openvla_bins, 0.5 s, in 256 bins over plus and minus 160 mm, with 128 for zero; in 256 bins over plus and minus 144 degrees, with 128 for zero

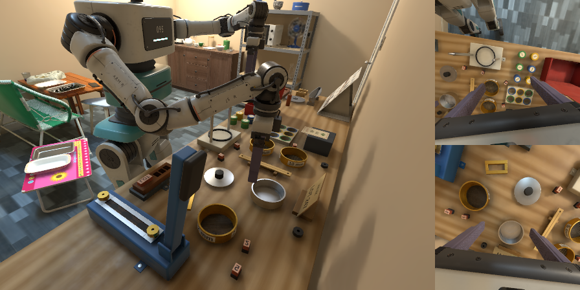R 116 57 644, -5 85 52, 27 -49 83, 128. L 146 -306 968, -5 85 52, 27 -49 83, 128. Base. Camera 524, 5 -85 -52

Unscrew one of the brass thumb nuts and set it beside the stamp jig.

128 127 129 128 128 128 255 128 128 128 128 128 128 255 128 128 122
